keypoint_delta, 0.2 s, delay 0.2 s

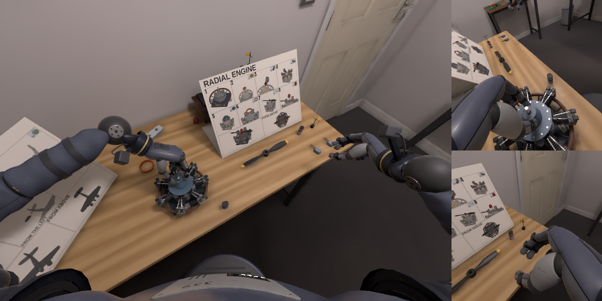R 331 454 326, -51 79 35, 57 0 82, 29, tips 15 25 124, 24 69 125, 7 68 126, -10 40 66, -21 39 60. L -146 523 265, 14 93 -35, -94 1 -33, 11, tips 15 -28 124, 15 -64 126, 7 -45 63, -10 -43 56, -22 -42 51. Base. Head 0 54. Camera 626, 0 81 58, 100 0 0

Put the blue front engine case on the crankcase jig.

R500500500497500496502500503t500500500i500500500m500499500r500500500l500501499 L500510500496500499504500502t500503500i500497500r500501501l500500500 B500500500 E501500
